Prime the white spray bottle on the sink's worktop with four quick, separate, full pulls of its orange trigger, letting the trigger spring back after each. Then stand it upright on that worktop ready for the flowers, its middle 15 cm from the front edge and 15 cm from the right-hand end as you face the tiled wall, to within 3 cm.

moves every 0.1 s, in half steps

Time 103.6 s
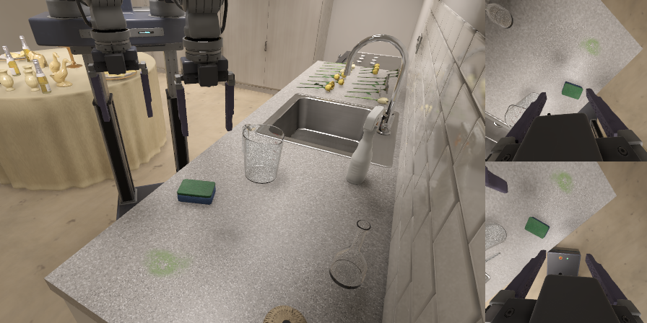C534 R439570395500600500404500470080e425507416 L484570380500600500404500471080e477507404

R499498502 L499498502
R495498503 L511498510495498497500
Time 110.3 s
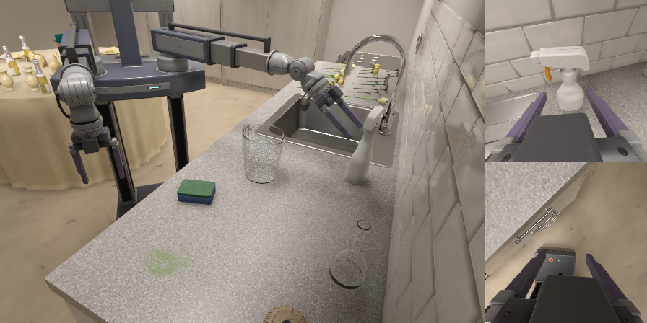C534 R409621404500600500404500470080e398558427 L588595432564558450438500421080e528558479

L546496479
L542496470
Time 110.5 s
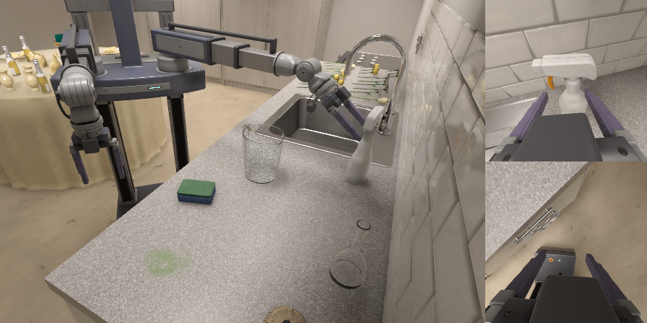C534 R409621404500600500404500470080e398558427 L593595429564558449438500421074e532558477

L532496472
L522496480
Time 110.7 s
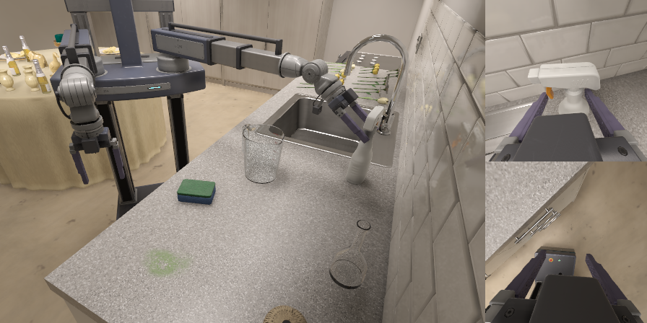C534 R409621404500600500404500470080e398558427 L597595426564558449438500421074e536558474

L512496489
L505496495
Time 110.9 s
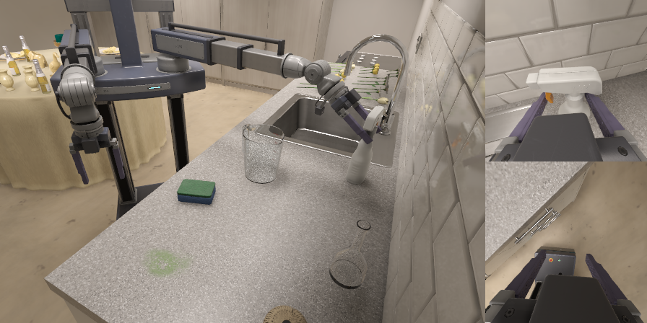C534 R409621404500600500404500470080e398558427 L598595425564558449438500421074e538558472

L501496498
hold
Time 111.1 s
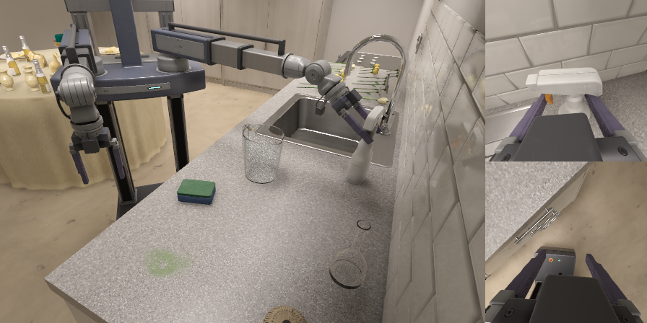C534 R409621404500600500404500470080e398558427 L598595425564558449438500421074e538558472

hold
hold
L498498500500500500471
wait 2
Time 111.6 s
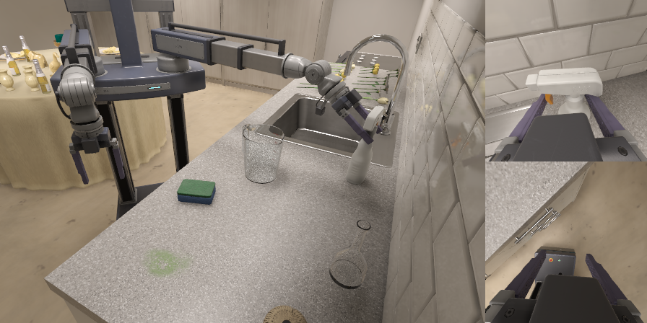C534 R409621404500600500404500470080e398558427 L598595425564558449438500421074e538558472

hold
hold
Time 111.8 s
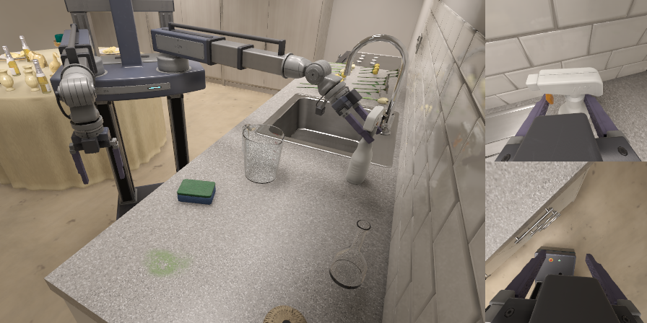C534 R409621404500600500404500470080e398558427 L598595425564558449438499421059e538558472

hold
hold
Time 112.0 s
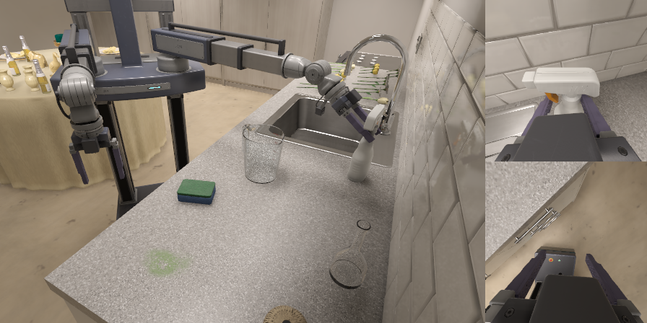C534 R409621404500600500404500470080e398558427 L598595425564558449438499421051e538558472

hold
L500498502502500500520
hold
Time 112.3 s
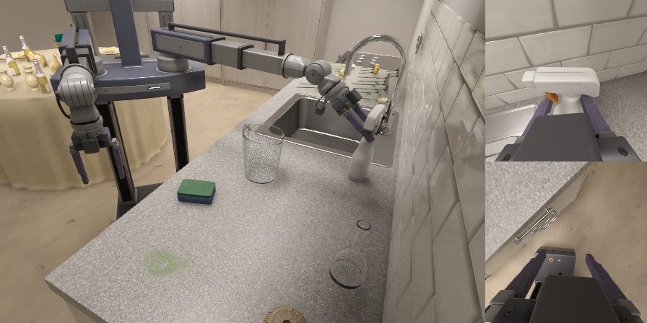C534 R409621404500600500404500470080e398558427 L598595425564558449438499421050e538558472

hold
hold
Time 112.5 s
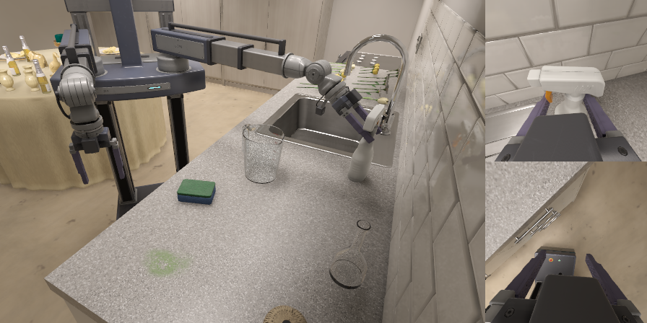C534 R409621404500600500404500470080e398558427 L598595425564558449438499421066e539558472

hold
L498496499
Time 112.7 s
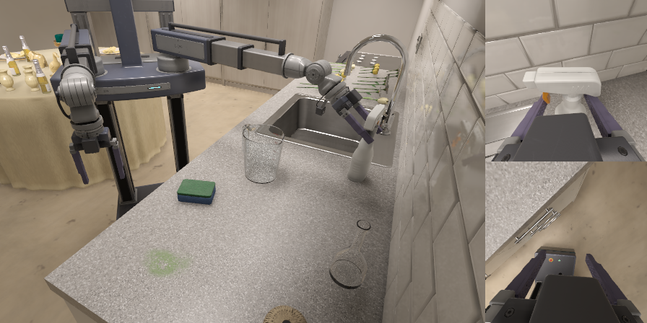C534 R409621404500600500404500470080e398558427 L598595425564558449438500421070e539558472

hold
hold
L498496500500500500475
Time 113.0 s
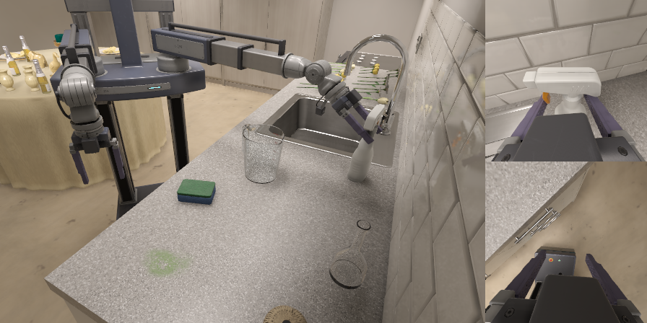C534 R409621404500600500404500470080e398558427 L598595425564558449438500421070e538558472

hold
hold
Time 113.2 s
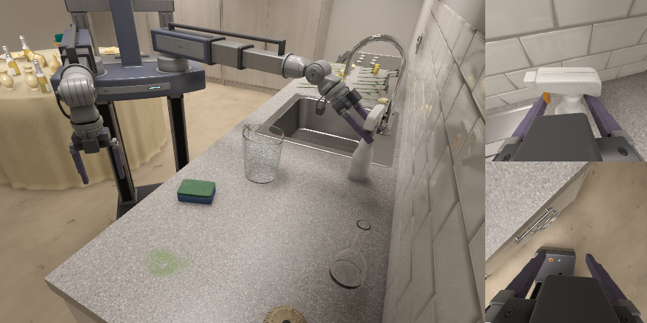C534 R409621404500600500404500470080e398558427 L598595425564558449438500421065e538558472

hold
hold
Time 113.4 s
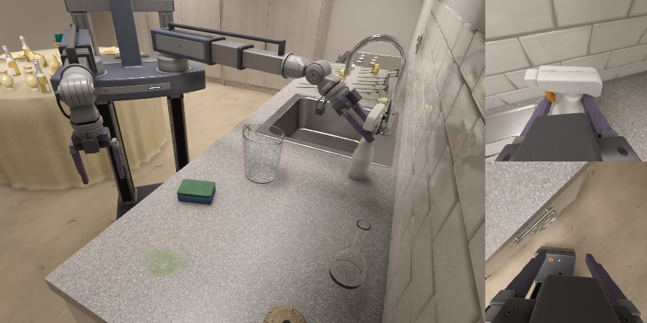C534 R409621404500600500404500470080e398558427 L598595425564558449438499421054e538558472

hold
L498496500502500500521
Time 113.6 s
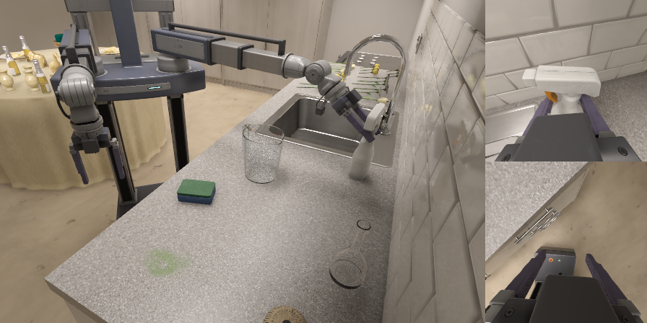C534 R409621404500600500404500470080e398558427 L598595425564558449438499421049e538558472

hold
hold
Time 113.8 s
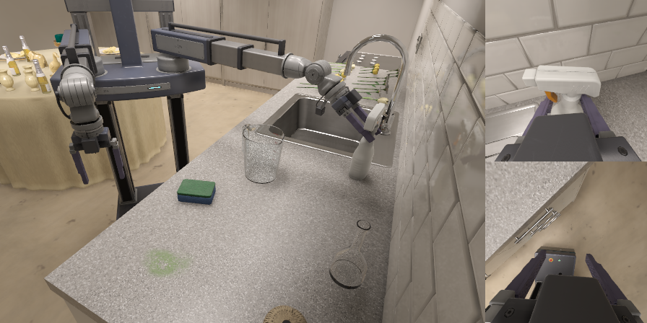C534 R409621404500600500404500470080e398558427 L598595425564558449438500421058e538558472

hold
hold
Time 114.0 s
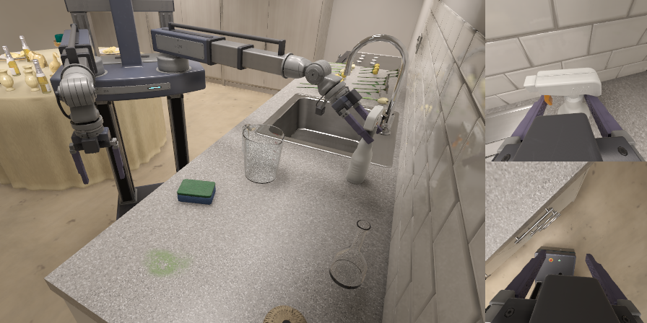C534 R409621404500600500404500470080e398558427 L598595425564558449438500421070e538558472

hold
L498496500500500500475
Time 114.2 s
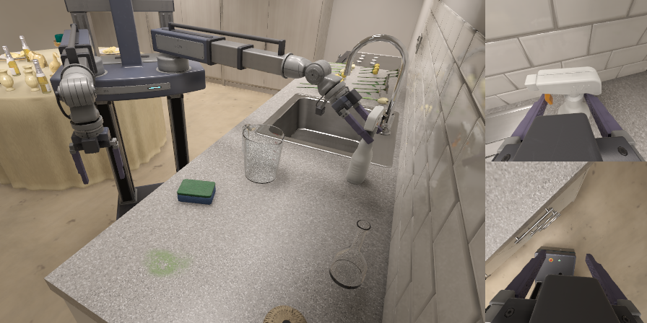C534 R409621404500600500404500470080e398558427 L598595425564558449438500421070e538558472

hold
hold
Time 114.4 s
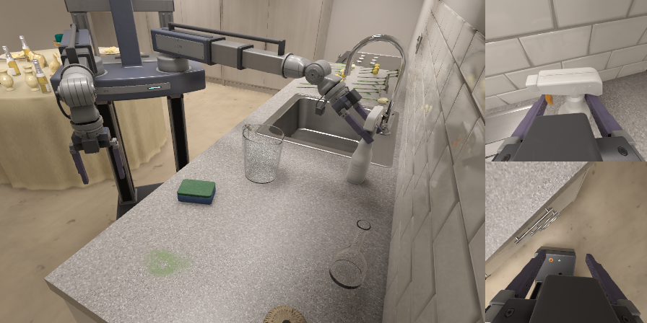C534 R409621404500600500404500470080e398558427 L598595425564558449438500421070e538558472

hold
hold
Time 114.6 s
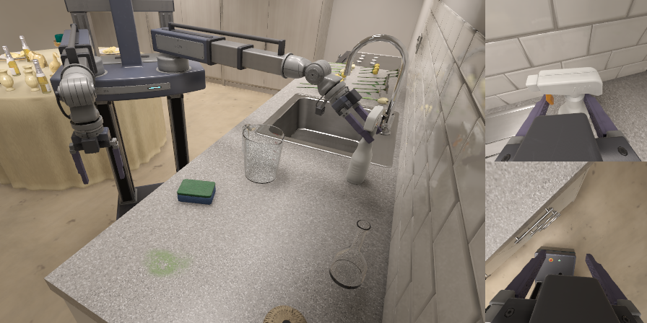C534 R409621404500600500404500470080e398558427 L598594425564558449438500421062e538558472

hold
hold
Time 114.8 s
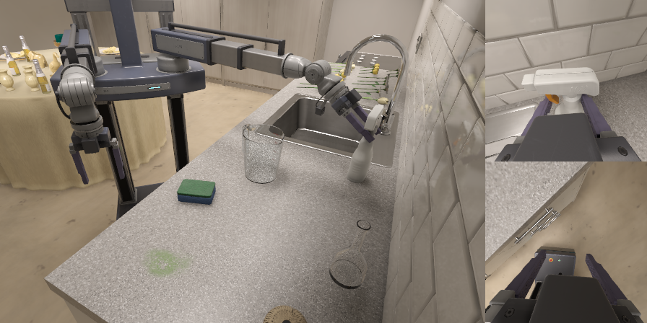C534 R409621404500600500404500470080e398558427 L598594425564558449438499421052e538558472

hold
L498498500502500500519
hold
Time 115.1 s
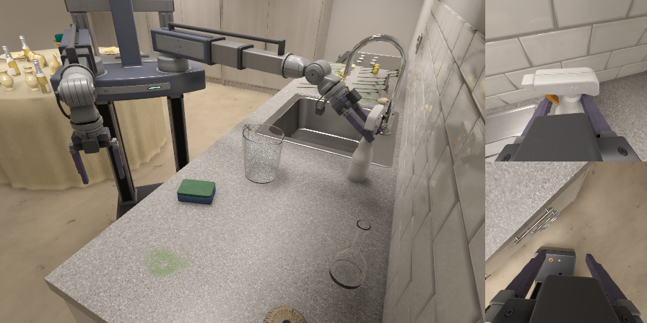C534 R409621404500600500404500470080e398558427 L598594425564558449438499421052e538558472

hold
hold
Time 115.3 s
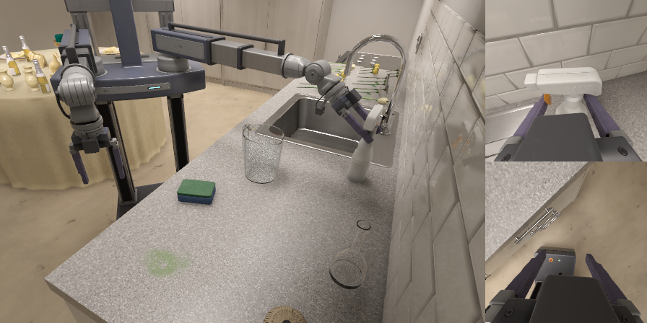C534 R409621404500600500404500470080e398558427 L598595425564558449438500421070e538558472

L500498500
hold
L498496500500500500475
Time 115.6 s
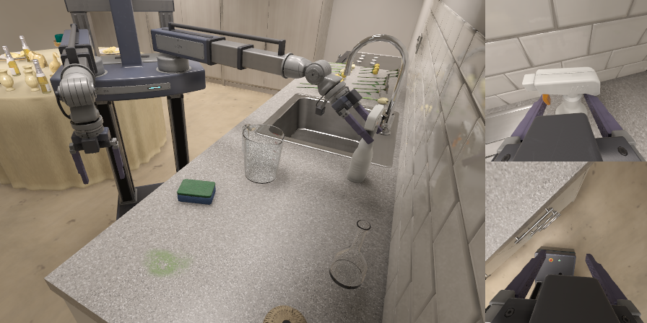C534 R409621404500600500404500470080e398558427 L598595425564558450438500421071e538558472

hold
hold
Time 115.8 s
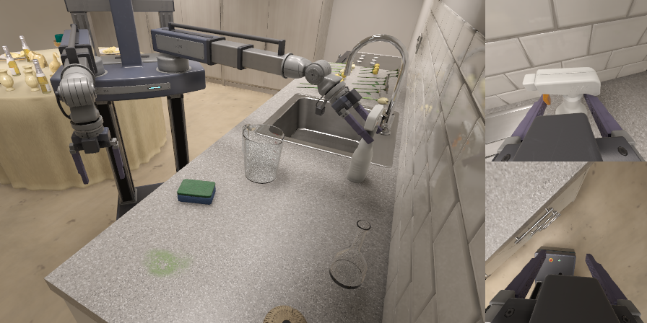C534 R409621404500600500404500470080e398558427 L598595425564558449438500421065e538558472

hold
hold
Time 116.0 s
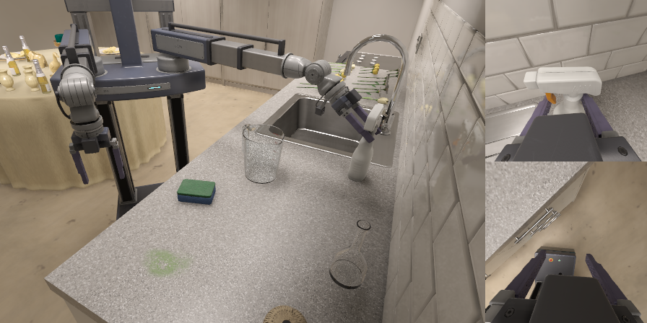C534 R409621404500600500404500470080e398558427 L598595425564558449438500421054e538558472

hold
L500498500500500500493
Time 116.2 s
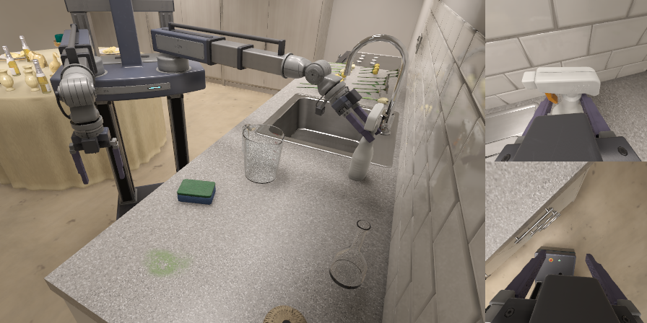C534 R409621404500600500404500470080e398558427 L598595425564558449438500421050e538558472

hold
L499498502502500500531
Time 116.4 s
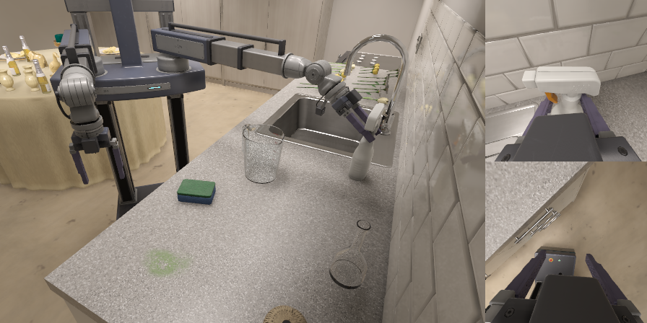C534 R409621404500600500404500470080e398558427 L598595425564558449438499421049e538558472

hold
hold
